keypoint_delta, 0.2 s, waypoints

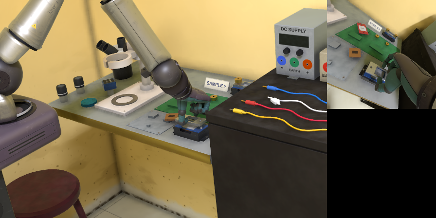R -7 701 1430, -8 99 10, 67 -2 74, 21, tips 17 22 107, 17 70 108, 6 45 62, -10 42 56, -22 42 51. Camera 742, -5 41 91, 99 13 0

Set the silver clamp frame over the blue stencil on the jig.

R500500500509500511489501488t500504499i501493497m500499501r500500500l500500500
